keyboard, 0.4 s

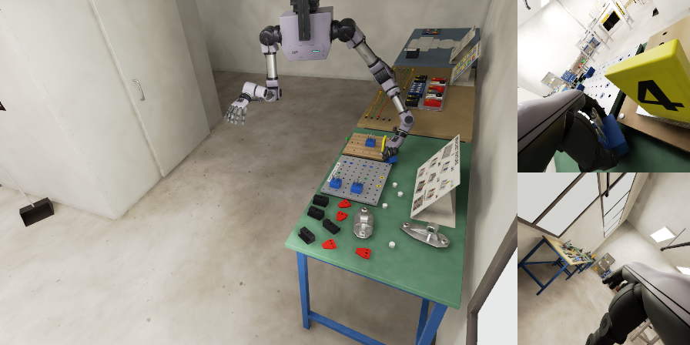R -213 747 1472, -32 84 -44, -29 -53 -80, 96, tips 15 -12 123, 26 105 124, 5 106 125, -16 106 122, -40 102 103. L 661 1133 1526, -2 97 -23, 89 12 43, 50, tips 15 -15 124, 23 -79 125, 5 -80 125, -11 -40 61, -27 -38 55. Base. Camera 1152, -8 60 80, 99 13 0

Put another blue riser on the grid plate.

L> r15 x15 thumb 0 3 1 index 1 -1 0 middle 0 -1 0 ring 0 -1 -3 little 0 -1 -1
